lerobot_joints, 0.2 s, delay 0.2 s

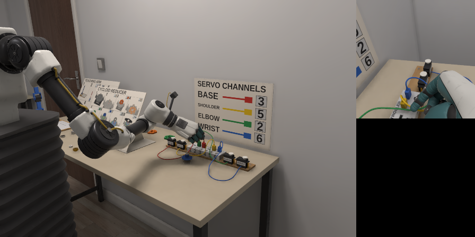R joints -2 38 92 -16 -73 136, 437 -583 100, 64 -24 -73, -35 -94 0, 6, tips 15 32 124, 16 62 126, 6 44 74, -10 41 64, -21 39 59. Torso joints 366. Base. Camera -613 -915 492, 89 36 -27, 37 -93 -4
{"j1.pos": -1.5, "j2.pos": 37.7, "j3.pos": 92.3, "j4.pos": -15.7, "j5.pos": -72.7, "j6.pos": 136.1, "grip.pos": 6, "thumb_x.pos": 15.2, "thumb_y.pos": 32.1, "thumb_z.pos": 124.0, "index_x.pos": 15.5, "index_y.pos": 61.7, "index_z.pos": 125.6, "middle_x.pos": 6.4, "middle_y.pos": 43.7, "middle_z.pos": 73.9, "ring_x.pos": -9.7, "ring_y.pos": 40.7, "ring_z.pos": 64.0, "little_x.pos": -21.5, "little_y.pos": 38.7, "little_z.pos": 59.2, "t1.pos": 366.1, "forward.pos": 0.0, "left.pos": 0.0, "turn_left.pos": 0.0}

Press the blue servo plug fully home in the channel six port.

{"j1.pos": -1.8, "j2.pos": 44.6, "j3.pos": 82.7, "j4.pos": -9.5, "j5.pos": -63.2, "j6.pos": 138.2, "grip.pos": 6, "thumb_x.pos": 14.9, "thumb_y.pos": 31.6, "thumb_z.pos": 124.5, "index_x.pos": 15.5, "index_y.pos": 60.7, "index_z.pos": 125.5, "middle_x.pos": 6.4, "middle_y.pos": 44.1, "middle_z.pos": 74.4, "ring_x.pos": -9.8, "ring_y.pos": 40.7, "ring_z.pos": 64.9, "little_x.pos": -20.9, "little_y.pos": 38.7, "little_z.pos": 58.8, "t1.pos": 366.1, "forward.pos": 0.0, "left.pos": 0.1, "turn_left.pos": 0.0}
